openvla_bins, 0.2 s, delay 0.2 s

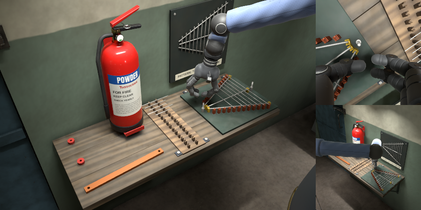R 198 -47 1385, -15 75 64, -98 -19 -1, 9, tips 0 -17 158, 15 15 160, -15 15 160. Base. Camera 925, -2 -77 -63

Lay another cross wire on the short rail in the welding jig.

103 135 124 131 144 152 15 128 128 128 128 128 128 128 128 128 128 128 128
